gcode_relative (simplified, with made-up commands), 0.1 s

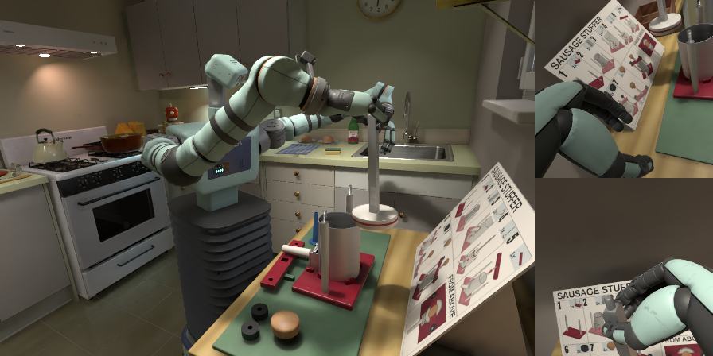R 684 -42 388, -3 85 -53, 100 4 0, 11, tips 12 27 104, 18 49 105, 3 51 105. L 509 301 261, -15 -31 -94, -91 42 0, 39, tips 13 -13 104, 18 -65 106, 4 -65 105. Base. Camera 976 -551 448, -74 61 -28, 65 76 -6

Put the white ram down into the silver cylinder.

T1 G91 G1 X-16.9 Y3.9 Z1.2 A-0.4 B-0.1 C3.6 S0.0
T1 M100 (thumb) 0.0 1.3 0.0
T2 G91 G1 X0.0 Y0.0 Z0.0 A0.0 B0.0 C0.0 S39.9
